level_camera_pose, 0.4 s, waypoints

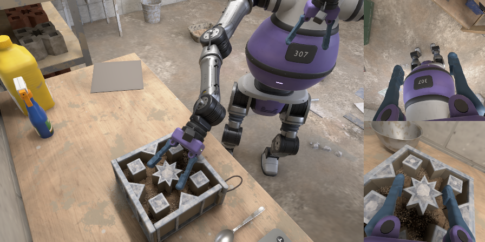R -20 583 351, -55 50 -67, -77 0 64, 86. L 419 398 734, 0 100 0, -98 0 20, 100. Camera 1570, 3 73 68, 100 -4 0
R495646338445550433423500564086 L605599434500600500402500520100

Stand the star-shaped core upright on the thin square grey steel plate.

R495641338445550434423500564077
